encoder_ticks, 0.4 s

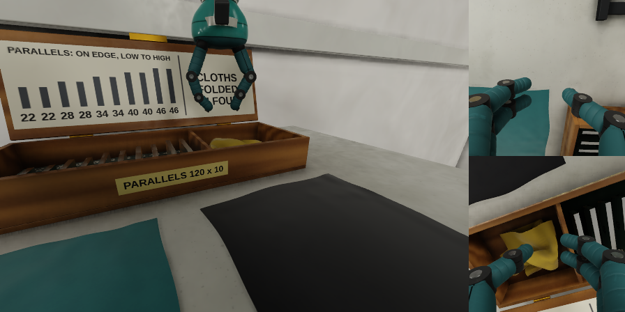R joints 104 60 -70 92 98 -95 -18, 527 -172 143, 0 1 -100, 29 96 0, 32, tips 0 -25 146, 12 24 147, -12 24 146. L joints 139 88 -121 120 -71 72 50, 417 289 130, 1 0 -100, 100 1 1, 36, tips 0 27 146, 12 -26 147, -12 -26 147. Torso joints 441. Base. Head -25 20. Camera 189 -40 170, 85 -40 -34, -42 -91 0
3235,2726,1257,3090,3163,969,1848,32,0,-25,146,12,24,147,-12,24,146,3632,3044,674,3411,1240,2863,2617,36,0,27,146,12,-26,147,-12,-26,147,441,0,0,2048,1763,2275

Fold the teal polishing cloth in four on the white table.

3236,2717,1258,3192,3173,983,2148,32,0,-25,146,12,24,146,-12,24,146,3630,3025,683,3448,1233,2846,2671,36,0,27,146,12,-26,147,-12,-26,147,441,0,0,2048,1763,2276
